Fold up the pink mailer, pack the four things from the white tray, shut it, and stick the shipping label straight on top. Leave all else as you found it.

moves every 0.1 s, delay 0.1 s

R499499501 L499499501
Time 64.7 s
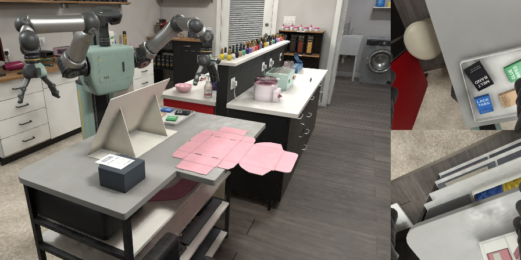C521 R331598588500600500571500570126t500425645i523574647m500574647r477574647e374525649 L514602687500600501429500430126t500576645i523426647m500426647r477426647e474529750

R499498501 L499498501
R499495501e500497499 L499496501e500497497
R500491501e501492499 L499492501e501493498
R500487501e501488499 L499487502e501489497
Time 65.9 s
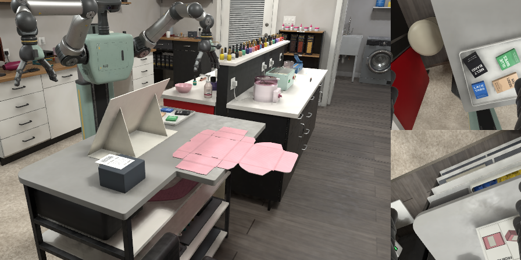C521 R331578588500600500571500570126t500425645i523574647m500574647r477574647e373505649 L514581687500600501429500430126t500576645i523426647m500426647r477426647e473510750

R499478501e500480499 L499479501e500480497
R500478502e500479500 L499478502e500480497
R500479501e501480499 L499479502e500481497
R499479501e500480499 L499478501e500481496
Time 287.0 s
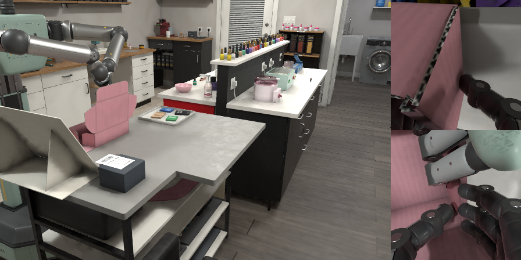C521 R410629617527594522547467582005t500488645i523511647m500510647r477511647e331539564 L402646629531585457560518578004t500511644i523487644m500489646r477490647e392545724

L499514498505497497500t500480490e502503481
Ri500489498 L499515498506497497500
R496523495
hold
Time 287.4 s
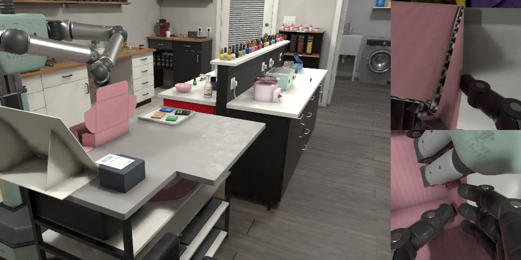C521 R410629617527594522547467582005t500488645i523512647m500510647r477511647e331539565 L402646628535586463557512582004t500511644i523487643m500490646r477491646e393544718

Ri500488498
hold
Ri500488499 Lt500485493i500506500m500508497r500509497
L500512499t500495498i500502500m500503499r500503499
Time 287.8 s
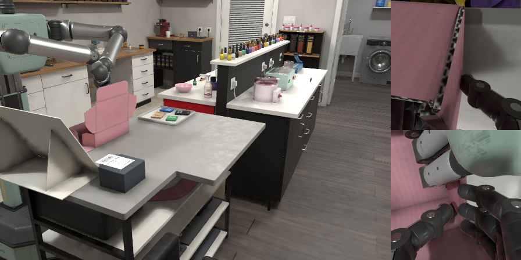C521 R410629617527594522547467582005t500488645i523511646m500510647r477511647e331539565 L402646628535586463557512582004t500512644i523487643m500490646r477491646e393544718

L500508499t500501500i500500501m500499500r500499500
L499504499i500499500
L499501499t500501500m500499500r500499500
L499500499i500498501m500499500r500499500
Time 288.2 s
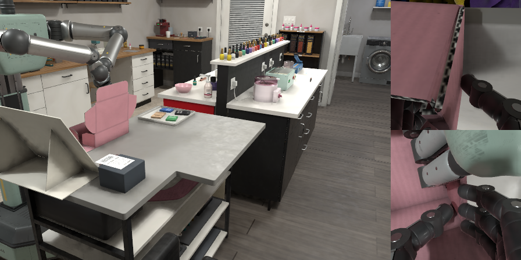C521 R410629617527594522547467582005t500488645i523511646m500510647r477511647e331539565 L402646628535586464557511582008t500514644i523487642m500489646r477489647e393544718

Ri500487499 Li500498501
L500500499i500497501
hold
hold
hold
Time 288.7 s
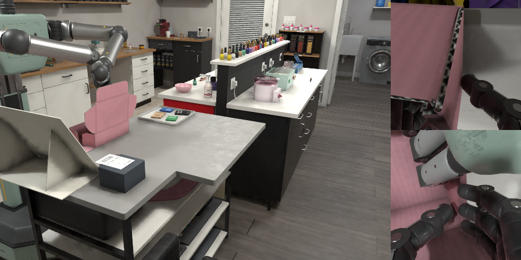C521 R410629617527594522547467582005t500488645i523511646m500510647r477511647e331539565 L402646628536586464557511581009t500514644i523485643m500488647r477488647e393544718

L501501499
L502501498
hold
Lt500499499
Ri500487499
hold
Lt500500499
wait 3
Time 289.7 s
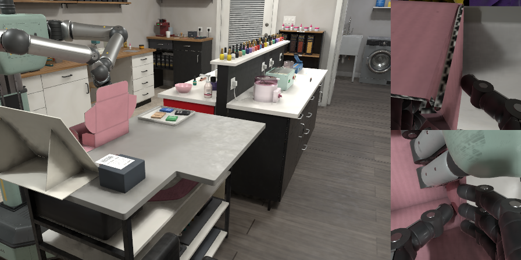C521 R410629617527594522547467582005t500488645i523511647m500510647r477511647e331539565 L402646628536586464557511581009t500514643i523484643m500488647r477488647e393544718

R497515496
R498507498 Lt500500501
R499500499
R497494496i500489497 L500501500
R491490488i500491496
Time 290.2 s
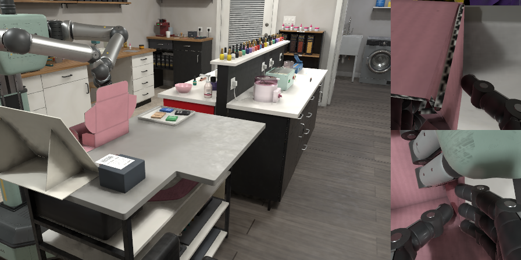C521 R410628617526595520547470583005t500488645i523506648m500510647r477511647e331537565 L403646628535586463557511581010t500515644i523485643m500488647r477488647e393544718

R486486481i500503499
R483486476i500509501
R484488477i500510502 Li500499501
R490493485i500507501
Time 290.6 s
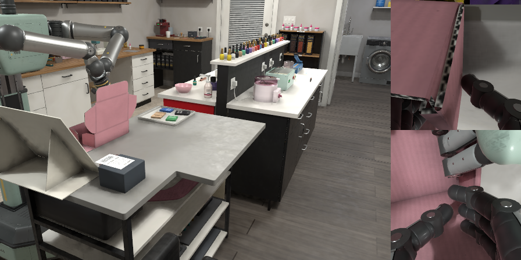C521 R405623609527595518547471583005t500488645i523505646m500510647r477511647e325533556 L403646628535586464557511581010t500515644i523485643m500488647r477488647e393544718

R496498495
hold
hold
R486497489498500501500t500497500i500504500m500503500r500503500e494492493 Lt500502500i500496502m500497500r500497500
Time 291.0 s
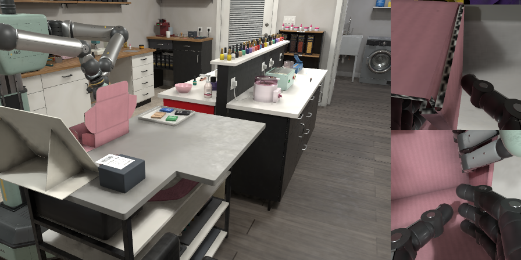C521 R403621606527595518547471584005t500488645i523510647m500510647r477511647e324533555 L403646628536586463557511581010t500515644i523484643m500487647r477488647e393544718

R473493477497500502500t500493500i500507500m500507500r500506500 Lt500507500i500489503m500491500r500491500
R468491472497500502500t500490500i500510500m500510500r500510500 Li500485504m500491500
R468494472498500502500t500488500i500512500m500512500r500511500 L498501499501500500500t500506500i500482504m500494500
R469496470498501502500t500488500i500512500m500512500r500512500 L498498499505499504500i500483504
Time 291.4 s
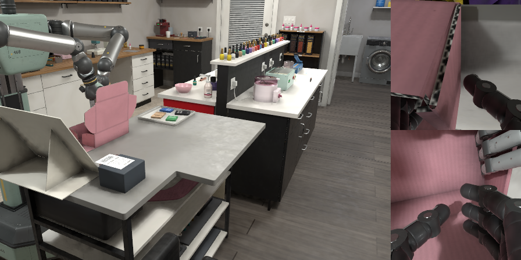C521 R393619598525596514547475585018t500482645i523517646m500517647r477517647e316529545 L403645628536586464557511581022t500520644i523479644m500480647r477481647e393544718

R469498467499501502500t500487500i500512500m500512500r500512500 L498495499510498508500i500485503
R468500467500500502500t500487500i500512500m500512500r500512500e472498477 L497493500513498510500i500492502
R467500466500500503500t500491500e470495478 L497491501513498510500i500505500
R468499467499500503500 L496492501513498510500i500509499
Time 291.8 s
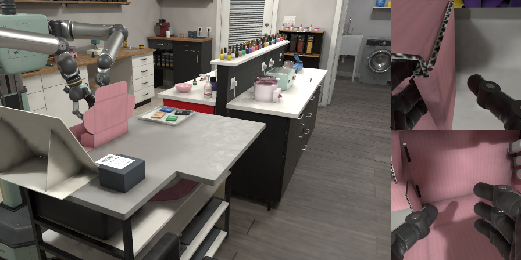C521 R378618581522597513549478584048t500467645i523532647m500532647r477532647e303527534 L402643628524595480554505584026t500522644i523464648m500479647r477479647e393539708

R471499470 L496492501512498510500i500510499
R482500483 L497495501507499506500i500507499
R493500494500500501500 Lt500501500i500505499
Li500504500
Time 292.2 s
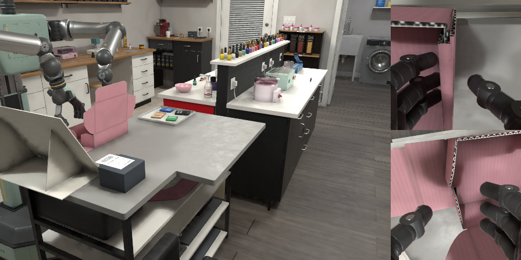C521 R369618573520597513549479585052t500465645i523534646m500534647r477534647e294527529 L400641629515598491552500585026t500522644i523474647m500479647r477479647e392537702

Li500504500
hold
hold
L499499501
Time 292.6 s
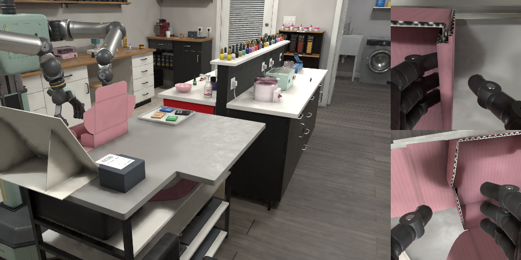C521 R370618573519597512549479585052t500465645i523534646m500534647r477534647e294527529 L401642629515598491552500585026t500523645i523478647m500479647r477479647e393537702

L498498502i500501500
hold
L499499502
hold
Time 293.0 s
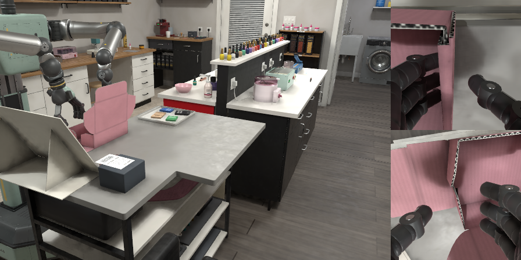C521 R370618573520597512549479585052t500465645i523534646m500534647r477534647e294527529 L400641629515598491552500585026t500523645i523478647m500479647r477479647e393537702

hold
hold
L497501497500498500500t500498501i500504500m500503500r500503500
L496501494500496500500t500496501i500506500m500505500r500506500
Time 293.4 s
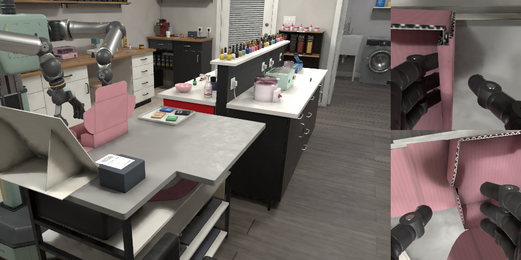C521 R370618573519597512549479585052t500465645i523534646m500534647r477534647e294527529 L400641629515598491551500586026t500523645i523479647m500479647r477480647e392537701

L497501496t500496500i500506500m500505500
L498500499500499500500t500495500m500504500e499497494
Lt500495498i500503499m500502499r500503499e500498496
Lt500498500i500501500m500501500r500501500
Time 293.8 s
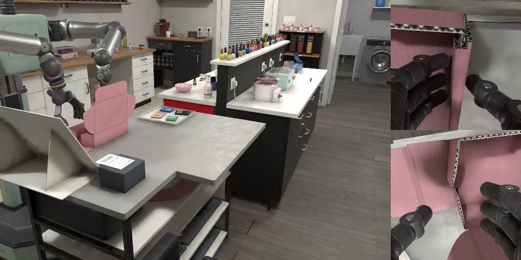C521 R370618573519597512549479585052t500465645i523534646m500534647r477534647e294527529 L399642627515598491549500587016t500518645i523485647m500484647r477485647e392537699

Lt500499500i500502500m500501500r500501500
Lt500496499i500503499m500502500r500503499
Lt500500501i500501500m500499500r500501500
Lt500498500i500503500m500503500r500503500
Lt500496500i500504500m500504500r500504500
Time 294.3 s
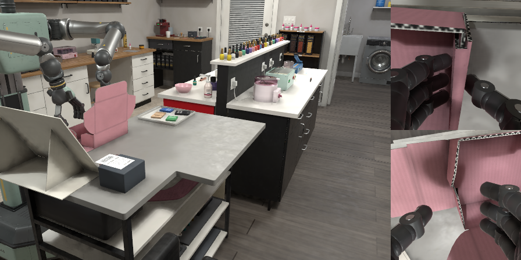C521 R370618573519597512549479585052t500465645i523534646m500534647r477534647e295526529 L399642628515598491549500587013t500516645i523487647m500485646r477487646e392537699

Lt500495500i500505500r500505500
L500499501i500505500m500505500r500505500
Lt500501500i500500499m500505500r500499500
Lm500505500r500499500
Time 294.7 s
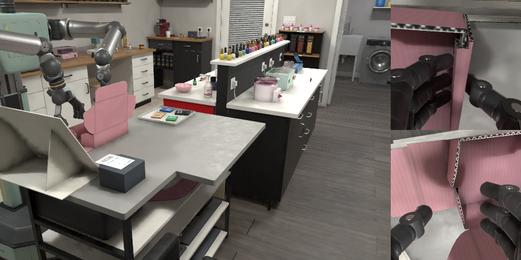C521 R370618573520597512549479585052t500465645i523534646m500534647r477534647e295526529 L399642628515598491549500587007t500514645i523490647m500490647r477490647e392537700

Lt500494498i500504499m500502499r500504499
Lt500485494i500508498m500505497r500509497
Lt500477489i500512496m500509495r500512495
Lt500477488i500512495m500510495r500512495
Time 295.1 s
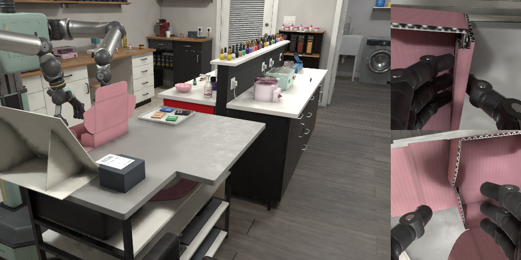C521 R370618573519597512549479585052t500465645i523534646m500534647r477534647e295526529 L399642628515598491549500587004t500513645i523491647m500491646r477491647e392537700

Li500512495
Rt500496500i500503500m500503500r500503500 L500499503
Rt500493500i500507500m500507500r500507500 L503499509t500479489
R498501506501500499500 L507499517
R497505514504499499500 L511499525
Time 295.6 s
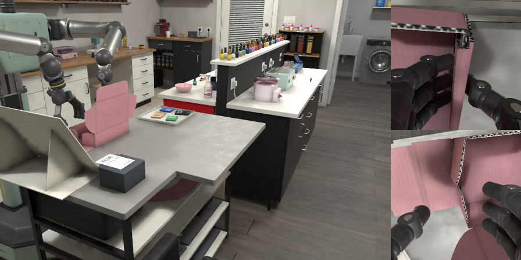C521 R370619574520597513549479584062t500460645i523539647m500539647r477539647e294527529 L401642631515598491549500587004t500512645i523491647m500491646r477491647e393537703

R496508520506498498500 L514499530
R496508522507497498500 L515499532
R494509521507497498500 L515499532
R494511518507498498500 L514499531e499497525
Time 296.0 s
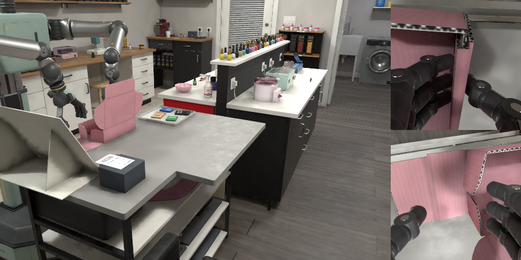C521 R368623583522595523545469584065t500458645i523541646m500541647r477541647e293532528 L408642644515598491549500587004t500512645i523491647m500491646r477491647e393536716

R493513513506499498500 L514499531e498496523
R491515507505500497500 L515499531e497497524
R490517504505500497500 L512500527
R490517504505500497500 L509499521
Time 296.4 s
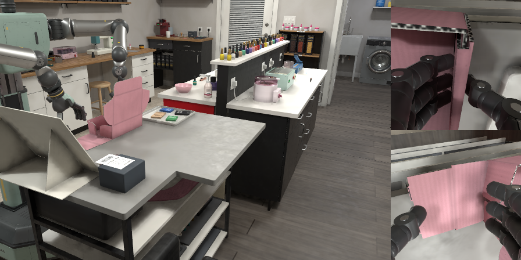C521 R365629586525592531543461581065t500458645i523541646m500541647r477541647e289537526 L414642657515598491549500587004t500512645i523491647m500491646r477491647e392535728

R492513503 L505499513i500513494
R496505501501500499500
L500499501
hold
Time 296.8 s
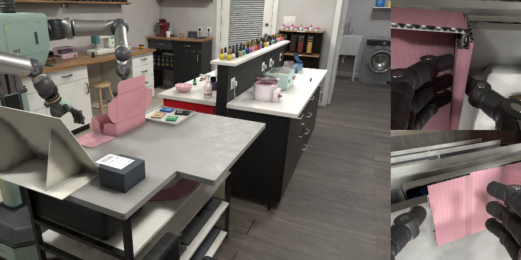C521 R363633587526591533542458580065t500458645i523541646m500541647r477541647e286540525 L416642660515598491549500587004t500512645i523491646m500491646r477491647e391535730

hold
R499511501501500499500 L499504500
R499522501502499499500 L499508500
R500527501503499499500e503513502 L499508501
R502525501503500499500e504514503
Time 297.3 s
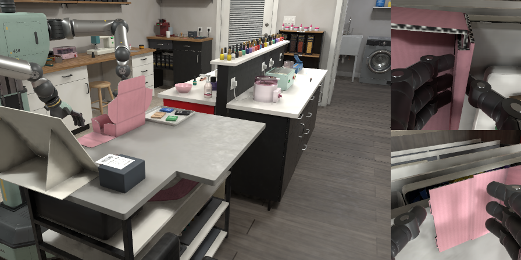C521 R363640588527589536541456580065t500458645i523541646m500541647r477541647e287544526 L416642660516598491549500587004t500513644i523492646m500491646r477491646e391536730

R502522504502500499500e503515503 Li500511495m500510496
R504517507e506512504
R506509510501500499500e509507505
R507502514
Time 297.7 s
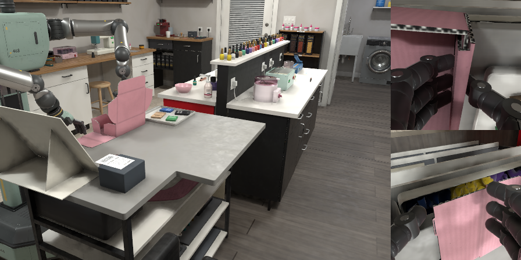C521 R365648590528588538540453579065t500458645i523541646m500541647r477541647e289549527 L416642660516598491549500587004t500512644i523491646m500491646r477491646e391536730

R508498515
R508496514
R506490510
R505483508500500499500
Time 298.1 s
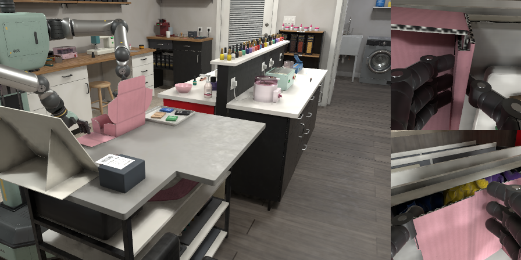C521 R368646595528588538540453578069t500455645i523541646m500541647r477541647e293550529 L416642660516598491549500587004t500513644i523491646m500491646r477491646e391535730

R502480504t500504500
R502478504
R503476506t500503500
R504474509499500501500
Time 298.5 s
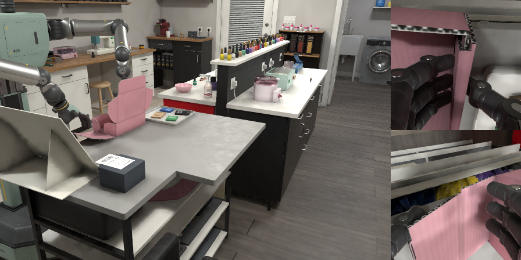C521 R369637597529588538540453579066t500457645i523541646m500541647r477541647e293545529 L416642660516598491549500587004t500513644i523491646m500491646r477491646e391535730

R507474513497500502500e517482508
R509475516496500502500
R510478519496500502500
R511480521496500503500
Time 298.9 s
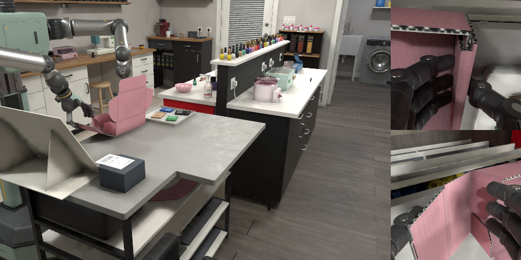C521 R372628602527590534542457580066t500458645i523541646m500541647r477541647e301538533 L416642660516598491549500587004t500513644i523492646m500491646r477492646e391535730

R513484523496500503500
R514487525496500502500
R513490525496501502500t500501500e528488525
R512493522496501502500
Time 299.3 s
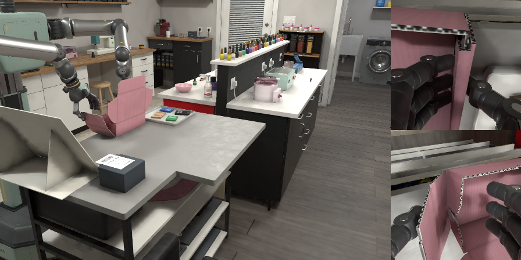C521 R378621614523593528544464582066t500458645i523541646m500541647r477541647e313533542 L416642660516598491549500587004t500513644i523492646m500491646r477492646e391536730

R507496513
R503498505
R500500500
hold
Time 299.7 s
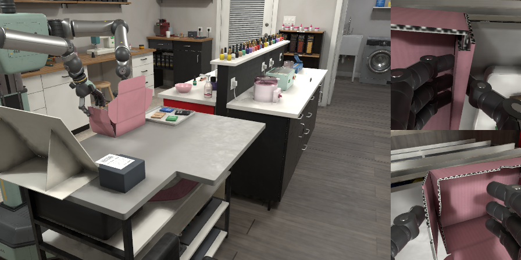C521 R380620617522594526545466583066t500458645i523541646m500541647r477541647e317532546 L416642660516598491549500587004t500513644i523491646m500491646r477491646e391536730

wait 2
R500500500
R501500500
hold
R500500500
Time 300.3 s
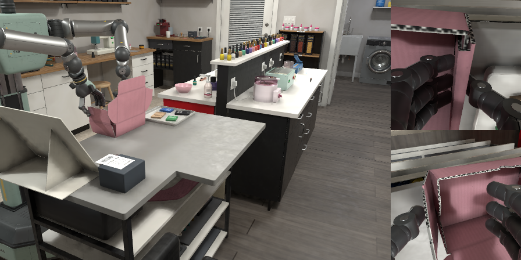C521 R381620617523594526544466583066t500458645i523541646m500541647r477541647e317532546 L416642660516598491549500587004t500513644i523491646m500491646r477491646e391536730

Rt500500501
hold
R497502495501500499500
R491504485502500499500t500501500
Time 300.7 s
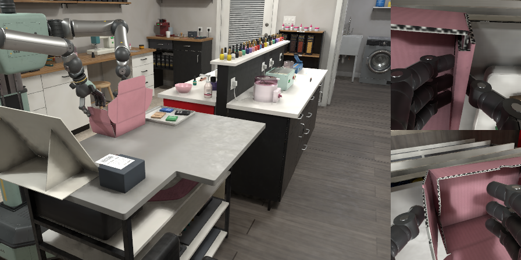C521 R380620617523594527544466583066t500457646i523541646m500541647r477541647e316533545 L416642660516598491549500587004t500513644i523491646m500491646r477491646e391536730

R486508477503500499500
R485510475503500498500t500501499
R486513475503500498500
R485514475
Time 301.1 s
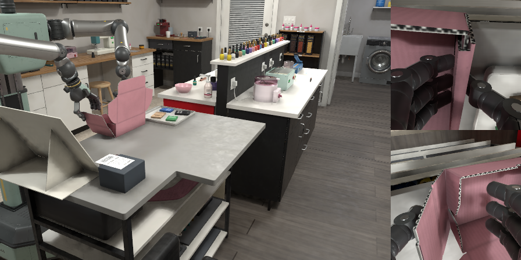C521 R375624608525592530543462582066t500458645i523541646m500541647r477541647e305537535 L416642660516598491549500587004t500513644i523491646m500491646r477491646e391536730

R485512474501500500500e478504484
R484509473e477501485
R486504471e477498486
R488501468498500500500e478498487
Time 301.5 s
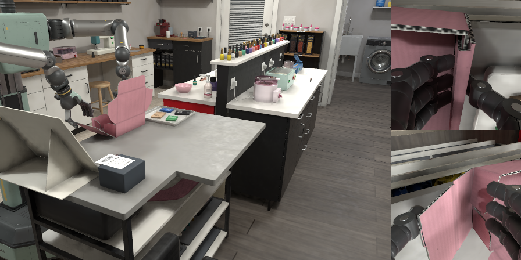C521 R368629596525592531543460581065t500458645i523541646m500541647r477541647e295538529 L416642660516598491549500587004t500513644i523491646m500491646r477491646e391535730

R492497466e479496489
R495495466498500500500
R498494465497500500500
R499494465497500500500
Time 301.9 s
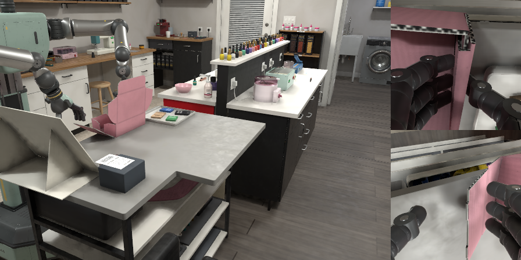C521 R365627581526592529543462582065t500458645i523541646m500541647r477541647e286536525 L416642660516598491549500587004t500513644i523491646m500491646r477491646e391535730

R499495473498500499500
R499498488
hold
hold
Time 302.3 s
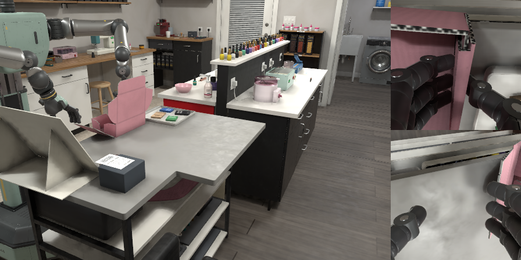C521 R365626572527593527543464583065t500458645i523541646m500541647r477541647e282535523 L416642660516598491549500587004t500513644i523491646m500491646r477491646e391535730

hold
hold
R506504498501500500500t500504500i500496500m500497500r500497500
R511509495502500499500t500507500i500493500m500493500r500493500
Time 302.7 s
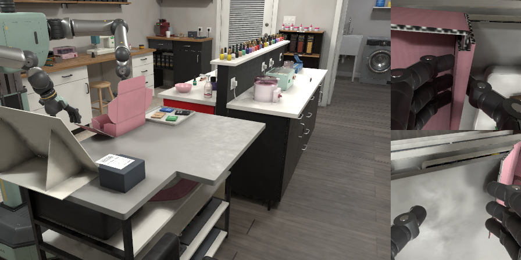C521 R365626572527593527543464583065t500458645i523541646m500541647r477541647e283535524 L416642660516598491549500587004t500513644i523491646m500491646r477491646e391535730

R513512495503500498500t500510500i500490500m500490500r500490500
R512511496503500498500t500511500i500489500m500488500r500488500
R508506498t500506499i500497499m500497499r500497499
R503504500t500501500i500499500m500499500r500499500
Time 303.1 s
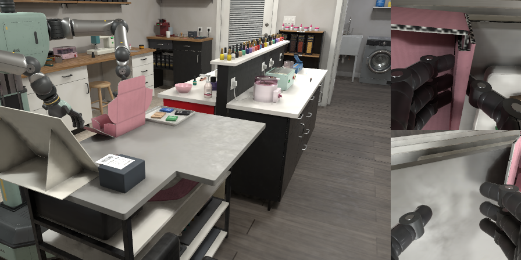C521 R370631570528591530542460581046t500467645i523531647m500531647r477531647e285538524 L416642660516598491549500587004t500513644i523491646m500491646r477491646e391535730

R503512506501500499500t500501500i500498500m500498500r500498500 L498507501
R506521513502500499500t500503500i500498500m500498500r500497500e512511505
R510517519504500498500t500512498i500494499m500494499r500493499e515510506
R514505523505499496500t500502500i500498500m500498500r500498500
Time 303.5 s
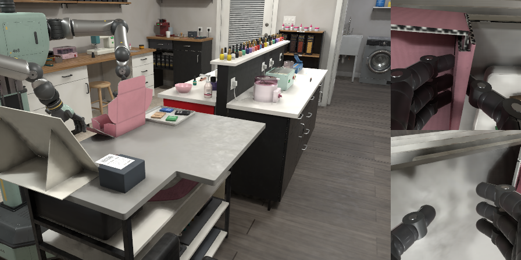C521 R373637574530589533541456580040t500471644i523529646m500529646r477527647e288542526 L416642660516598491549500587004t500513644i523492646m500491646r477491646e391536730

R514496525508499495500t500504500i500498500m500497500r500497500
R513490525510499495500t500497501i500500501m500500501r500502500
R513487523509499495500r500501500
R512488523508499495500
